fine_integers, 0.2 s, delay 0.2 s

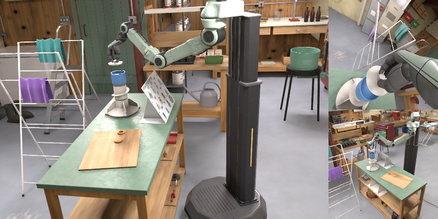R 576 -586 409, 0 0 -100, 63 -78 0, 15, tips 20 40 148, 31 75 150, 9 74 150, -13 51 68. Base. Camera 888 1737 982, -25 -89 -39, -95 30 -7
57617,-58629,40911,-29613,-10482,-33,1549,2002,3976,14817,3069,7483,14973,850,7388,14960,-1347,5146,6774,0,0,0

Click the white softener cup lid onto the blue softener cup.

57196,-58569,36341,-29672,-10354,-8,68,2389,7459,13320,2793,5731,14343,731,5826,14244,-1344,5096,6782,-3,0,-2
